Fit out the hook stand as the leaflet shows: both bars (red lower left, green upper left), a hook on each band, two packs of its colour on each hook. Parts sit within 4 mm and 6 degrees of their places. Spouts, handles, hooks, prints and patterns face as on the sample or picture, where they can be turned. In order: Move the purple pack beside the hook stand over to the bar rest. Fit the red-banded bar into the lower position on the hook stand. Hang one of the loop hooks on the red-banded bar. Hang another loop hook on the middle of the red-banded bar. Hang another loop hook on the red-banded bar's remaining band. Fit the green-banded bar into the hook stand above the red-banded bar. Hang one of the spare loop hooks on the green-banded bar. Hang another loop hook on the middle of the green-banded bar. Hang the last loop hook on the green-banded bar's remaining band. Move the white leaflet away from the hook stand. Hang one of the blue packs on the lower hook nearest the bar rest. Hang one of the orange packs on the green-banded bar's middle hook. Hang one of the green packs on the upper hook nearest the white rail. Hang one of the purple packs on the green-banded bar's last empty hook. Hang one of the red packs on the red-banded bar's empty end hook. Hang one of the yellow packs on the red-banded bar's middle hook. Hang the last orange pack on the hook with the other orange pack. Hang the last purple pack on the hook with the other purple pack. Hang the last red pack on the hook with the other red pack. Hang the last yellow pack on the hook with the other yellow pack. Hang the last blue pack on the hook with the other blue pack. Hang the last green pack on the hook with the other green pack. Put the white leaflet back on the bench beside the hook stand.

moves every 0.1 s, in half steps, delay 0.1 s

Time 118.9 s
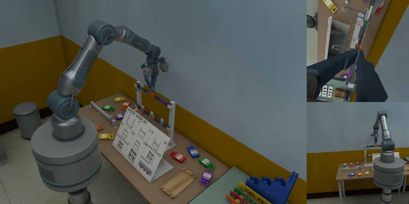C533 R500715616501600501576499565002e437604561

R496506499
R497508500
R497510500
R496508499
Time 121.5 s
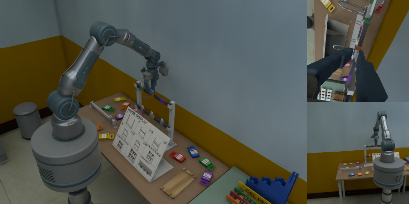C533 R500722616501600502577498564016e439606562

R499460502
R493446505
R484448507498498499500
R463460516497494500500
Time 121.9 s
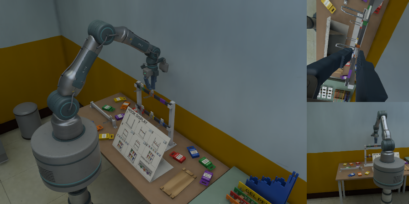C533 R500714617501600502577498564016e437604561

R441476526493492502500
R412494537492490503500
R394512547492488503503
R387532551493488502500
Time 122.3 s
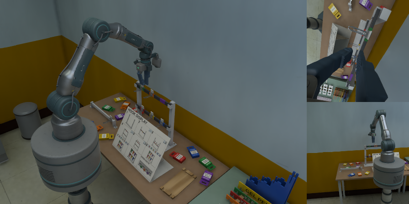C533 R486711623500600497572502569016e430601562

R393546555496488501500
R401562553497488500500
R407574549499490499500
R411584542499492499500
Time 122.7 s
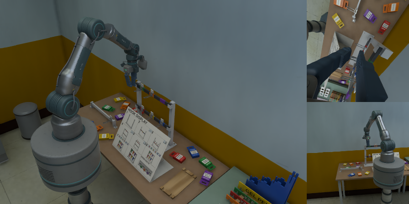C533 R465722634501600493566504575019e423603571

R414590535
R418596527503500500503
R423600523
R425602519504506502500
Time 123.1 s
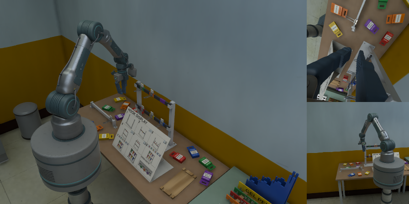C533 R447741642502600493564504576019e419610582

R426604515506510500500
R428606512507514502500
R432606508507514502500
R442602506507514502500
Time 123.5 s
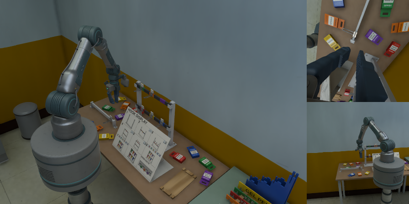C533 R432764645501600496570502571022e415620594

R453592504507512501500
R472570501507508501500
R487546499504506501500
R496520499
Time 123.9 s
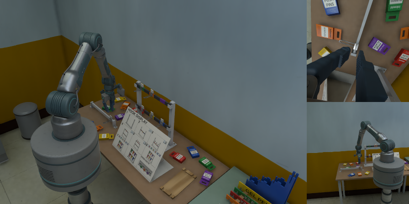C533 R424782647500600500575500566022e412632604

hold
R500496497
hold
hold
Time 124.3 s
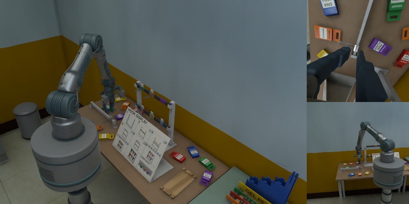C533 R423784646500600500576500565022e412634605

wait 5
R503498497
R504498495
hold
hold
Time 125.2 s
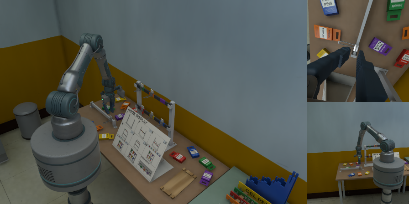C533 R424784646500600500576500565022e413634605

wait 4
R500516497501500498500
R500536497503502500500
R497548497503502500500
R498542496
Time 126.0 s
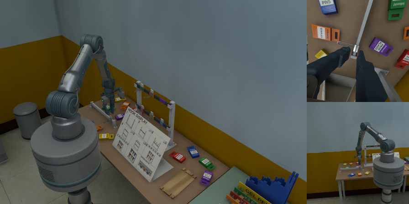C533 R424788646500600501576499565022e413637606

R495536493
R497528495
R498516496
hold
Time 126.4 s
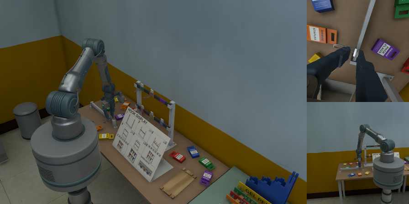C533 R423796646500600501576499565022e413644609

hold
R500498497500500500478
hold
hold
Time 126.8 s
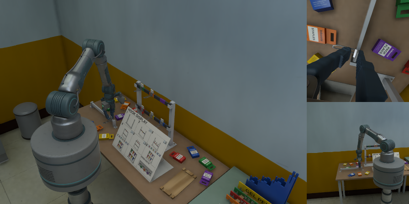C533 R423797646500600501576499565012e414644609

hold
hold
R501496498
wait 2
R501478498
R501458498
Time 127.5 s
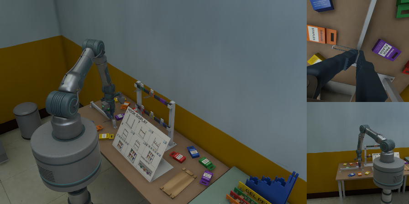C533 R423797646500600501576499565003e413644609

R503440497500498500500
R508428491497494500500
R523406480492484501500
R536386468486476501500
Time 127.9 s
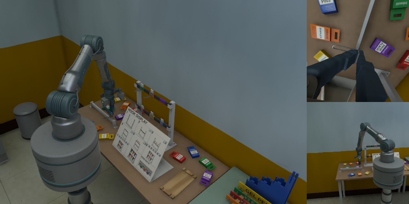C533 R424786645500600501575499566003e413636605

R550374459483472501500
R555374453482472501500
R559378449482472500500
R562380446483476501500
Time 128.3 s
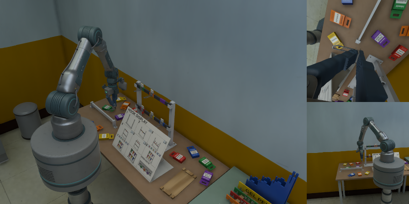C533 R433762638501600491561507579003e415619593

R568384443484482501500
R572388442485490502500
R580398439489500504500
R585404435491510505500
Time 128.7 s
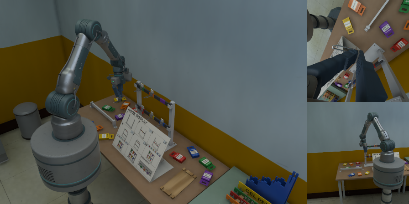C533 R446738627501598481550516585003e417607579

R593414437494516506500
R600420441499518505500
R609430448504520502500
R616438453509520499500
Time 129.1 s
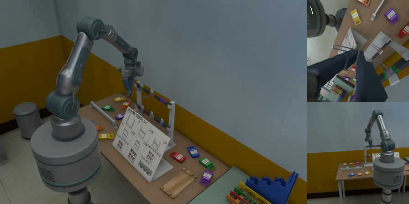C533 R465720615495597478557521579003e424601567

R621450454512518496500
R625462454515516493500
R626474453516516491500
R625486455516516491500
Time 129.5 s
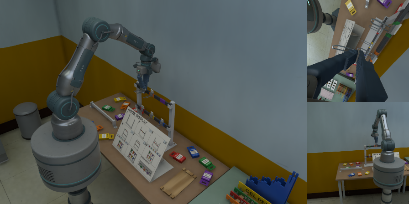C533 R491710605494599487568513572002e433600558

R608500461514512489500
R585514468512510490500
R554524479507506493500
R529528488504504496500
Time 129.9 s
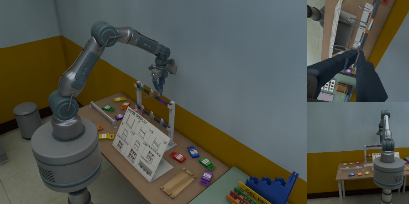C533 R514710597499600498575502566002e442604552

R508520497
R498506499
hold
hold
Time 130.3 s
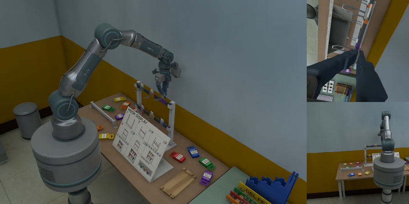C533 R518714596500600500576500565002e445606552

hold
hold
R494498500
hold
R494496500
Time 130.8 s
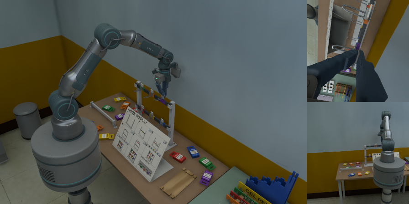C533 R518714596500600500576500565002e445606552

hold
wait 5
R496500499
R496504499504500498500
R496508499
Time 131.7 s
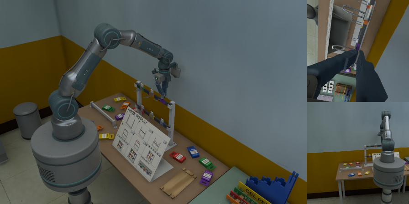C533 R518714596501600500576499565002e445606552

R496506499504498498500
R496506499
R497506497500500500500
R497508497
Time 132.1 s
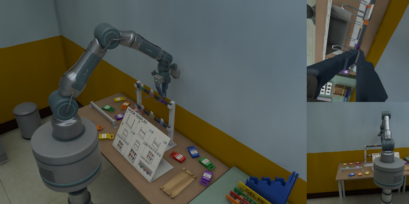C533 R518717596501600503575497566002e445605552

R497508500
R496508499
R496508499
R497508500
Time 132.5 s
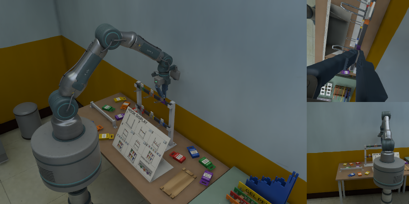C533 R518719596501600502576498565002e446606552

R497508500
R497508500
R497510497
R497510497
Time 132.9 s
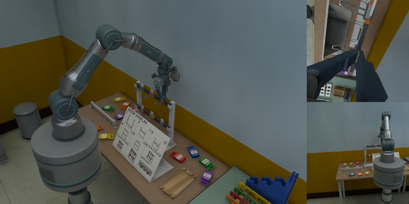C533 R518721596501600502576498565002e447607553

hold
R497496500
hold
hold
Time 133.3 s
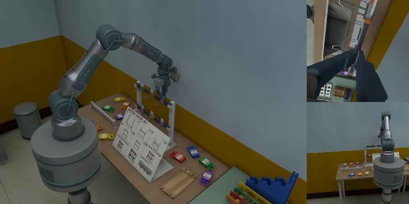C533 R518722596501600502576498565002e447608553

hold
hold
hold
R497498497500500500510
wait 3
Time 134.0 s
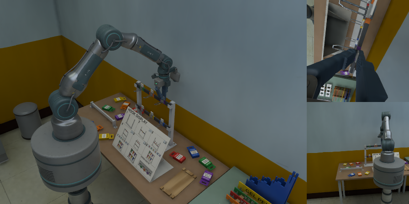C533 R518722596501600502576498565015e447608553

hold
hold
R497478500
R499460502
R500452500500494500500
